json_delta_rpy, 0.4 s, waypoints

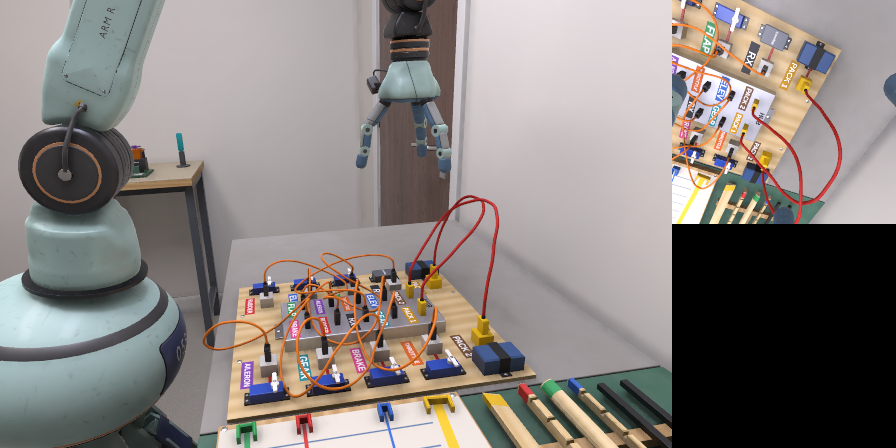R 461 25 239, 1 0 -100, 99 -10 1, 141, tips 0 -77 147, 69 39 147, -68 39 147. Base. Camera 227 -670 367, 15 94 -31, 99 -17 -4

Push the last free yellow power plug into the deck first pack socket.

{"arm": {"position": {"x": -93.9, "y": 22.8, "z": 0.9}, "rotation": {"roll": 0.2, "pitch": 0.3, "yaw": -17.6}, "grip": 1.00, "thumb": {"thumb_x": 0.0, "thumb_y": -5.0, "thumb_z": -1.0}, "index": {"index_x": 2.4, "index_y": 1.1, "index_z": -0.2}, "middle": {"middle_x": -2.1, "middle_y": 1.3, "middle_z": -0.2}}, "base": {"forward": 0.0, "left": 0.1, "turn_left": 0.0}}
